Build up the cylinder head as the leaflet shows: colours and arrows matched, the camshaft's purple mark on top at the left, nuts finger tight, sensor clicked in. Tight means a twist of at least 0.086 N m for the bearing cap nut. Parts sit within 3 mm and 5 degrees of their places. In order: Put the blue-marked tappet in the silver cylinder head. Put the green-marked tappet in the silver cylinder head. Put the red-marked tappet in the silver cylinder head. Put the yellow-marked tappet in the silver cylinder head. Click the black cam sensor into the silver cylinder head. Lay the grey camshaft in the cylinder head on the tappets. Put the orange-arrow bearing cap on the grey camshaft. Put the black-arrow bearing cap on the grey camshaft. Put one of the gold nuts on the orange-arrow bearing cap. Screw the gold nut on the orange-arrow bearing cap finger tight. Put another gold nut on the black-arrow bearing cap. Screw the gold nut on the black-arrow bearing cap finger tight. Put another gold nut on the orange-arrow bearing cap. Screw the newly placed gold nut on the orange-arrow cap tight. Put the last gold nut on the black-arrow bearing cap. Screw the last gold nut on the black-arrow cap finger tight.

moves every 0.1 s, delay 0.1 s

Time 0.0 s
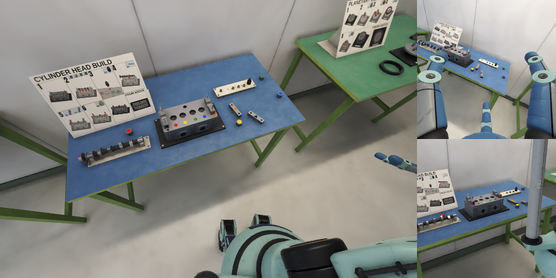C561 R631598299437512576576528559142t500418647i571541647m429541647e615525249

hold
B504499504
B514498515
B527497530
B540496543
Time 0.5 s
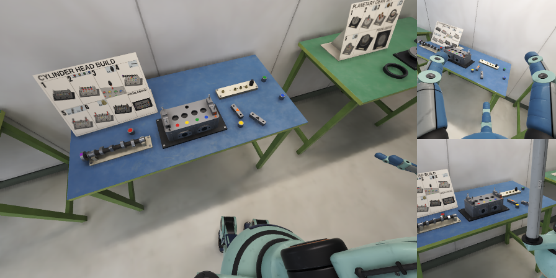C560 R631598299437512577576528559142t500418647i571541647m429541647e615525250

B550496554
B557495562
B561495566
B560495565
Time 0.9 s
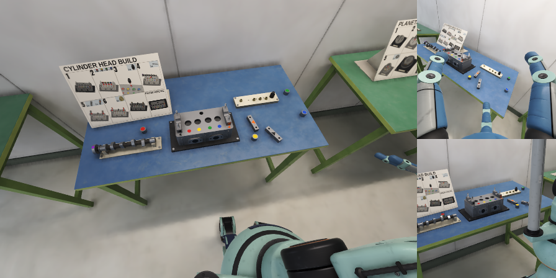C561 R631599299437512576576528559142t500418647i571541647m429541647e614525249

B557496562
B551496556
B542496546
B530497534
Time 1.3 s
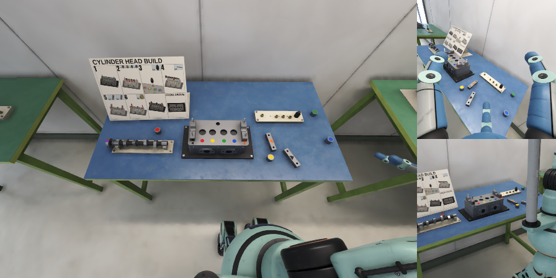C561 R631599299437512576576528559142t500418647i571541647m429541647e614525245

B518498520
hold
hold
hold
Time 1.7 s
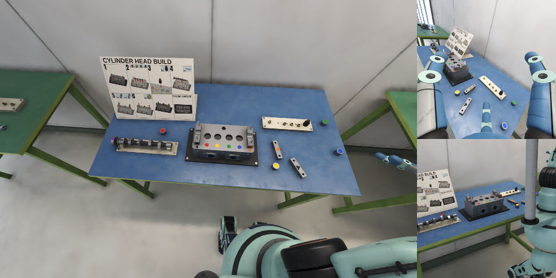C561 R631599299437512576576528559142t500418647i571541647m429541647e615525249

hold
hold
hold
hold
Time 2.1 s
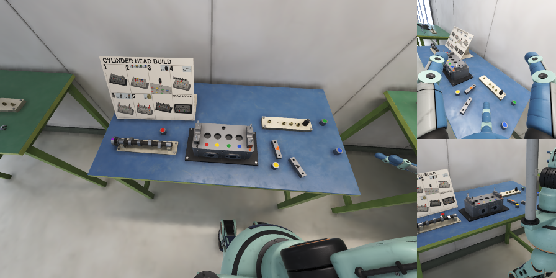C561 R631598299437512576576528559142t500418647i571541647m429541647e614525249

R505509507495499491500t500503500i497498500m503498500
R511520515489498482500t500512500i490494500m510494500
R514529520486498478500t500512500i490494500m510494500
R515534521486498478500t500510499i491495499m509495499
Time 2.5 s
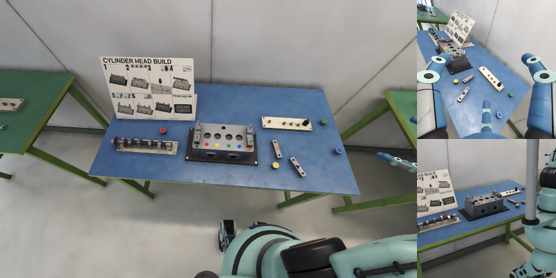C561 R635607304440534572579519558127t500429647i562535647m438535647e612524252

R516536521486497478500t500506500i491495500m509495500
R515536520486496479500t500505500i490495500m510495500
R514536520485495480500t500505500i490494500m510494500
R514537521485495479500t500507500i490494500m510494500
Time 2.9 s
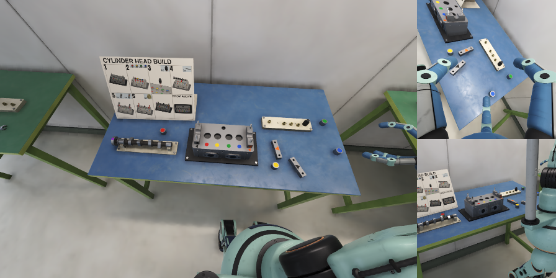C561 R641621312449562560580507560107t500436647i552530647m448530647e611525257

R515538521485495479500t500508500i490494500m510494500
R514537520484494480500t500508500i490494500m510494500
R514537520484493481500t500508500i490494500m510494500
R513539520484493481500t500508500i489494500m510494500
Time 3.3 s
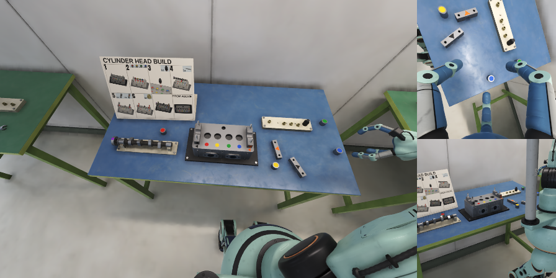C560 R648638321467586539574499567082t500445647i540523647m460523647e609528267

R513540520483493481500t500509500i489494500m511494500
R512539519482492482500t500511500i489494500m511494500
R510536517482492483500t500512500i495497500m505497500
R509532514483493484500t500512500i496498500m504498500
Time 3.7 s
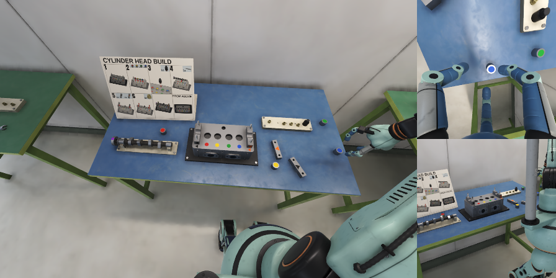C561 R654656329488599512565498576055t500458647i527516647m473516647e609536280

R505519508490496490500t500512500
Rt500506498i489494496m511493496
R500501499499500499500t500504500i499499500m501499500
hold
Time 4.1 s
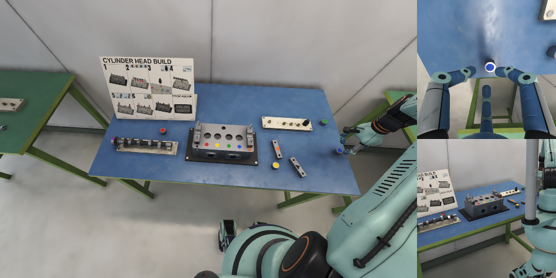C561 R656662331500600500561500579036t500470646i521512645m479512645e608543288

hold
R501510502
R503520505
R503525506
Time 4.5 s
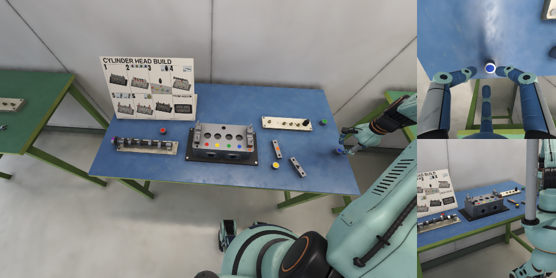C560 R657667333500600500561500579040t500471647i524514647m476514647e609547290

R502525504
R501521502
R500516500
hold
